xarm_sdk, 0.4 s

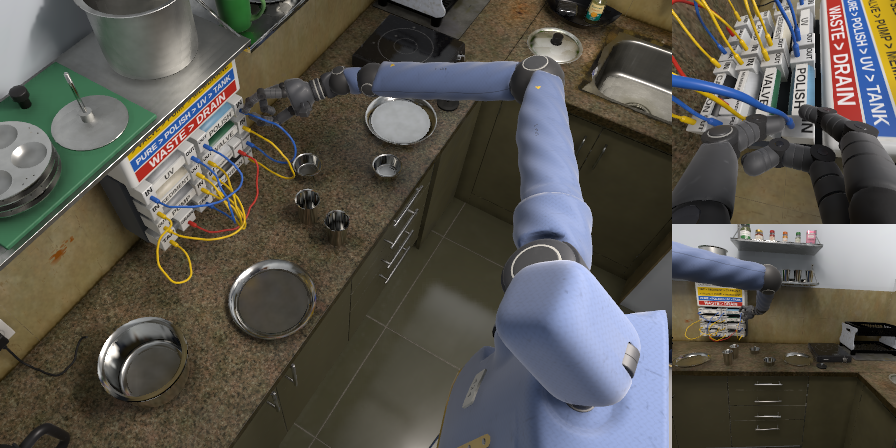R 854 -720 332, 83 50 -26, 30 -1 95, 0, tips 0 -10 169, 15 28 178, -15 -25 119. Base. Camera 285 302 1502, 17 -53 -83, -95 -31 0
arm.set_servo_cartesian([853.7, -720.2, 332.0, 105.1, -9.3, 118.5])
arm.set_gripper_position(0)
arm.move_thumb(0.0, -10.2, 169.4)
arm.move_index(15.2, 28.2, 177.8)
arm.move_middle(-15.2, -25.1, 119.0)
base.move(0.0, 0.0, 0.0)

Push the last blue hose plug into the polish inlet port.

arm.set_servo_cartesian([816.4, -743.0, 344.5, 105.1, -9.3, 118.5])
arm.move_thumb(0.0, -9.6, 169.1)
arm.move_index(15.2, 28.3, 177.7)
arm.move_middle(-15.2, -25.7, 119.2)
